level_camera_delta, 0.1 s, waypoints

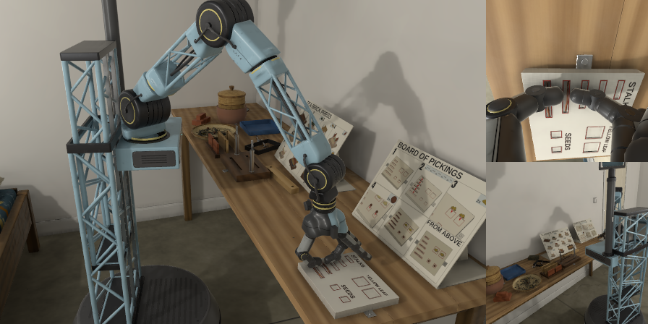R 227 714 1011, 7 100 4, 95 -8 29, 8, tips 0 -17 158, 30 124 157, 0 14 160, -30 121 160. Base. Camera 1520, 0 38 93, 100 -1 0

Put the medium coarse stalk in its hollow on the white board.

R500500500500501500499t500500500i500499502m500500500r500502498 B500500501
